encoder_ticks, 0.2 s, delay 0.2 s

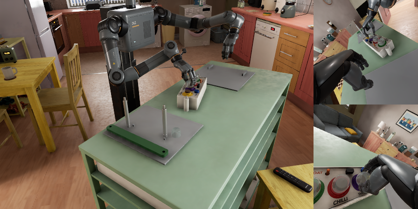R joints 21 25 -48 118 -10 -94 77, 533 -68 979, 18 6 -98, 92 -35 15, 37, tips 17 19 124, 26 72 125, 6 73 125, -13 41 58. L joints 42 59 -24 90 99 -85 -52, 595 265 1050, 0 0 -100, -17 98 0, 43, tips 16 -17 124, 26 -76 125, 6 -76 124, -13 -40 66. Torso joints 723. Base. Camera 1159 -1084 1512, -57 66 -49, 77 63 -5
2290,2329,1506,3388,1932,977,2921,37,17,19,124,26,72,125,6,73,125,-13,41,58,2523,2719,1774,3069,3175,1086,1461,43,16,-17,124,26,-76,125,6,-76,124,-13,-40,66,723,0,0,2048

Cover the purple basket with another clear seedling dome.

2290,2327,1505,3378,1931,986,2923,22,17,26,123,26,68,124,6,70,124,-13,41,58,2523,2719,1774,3069,3175,1086,1461,43,16,-17,124,27,-76,125,6,-76,124,-13,-40,66,723,0,0,2048
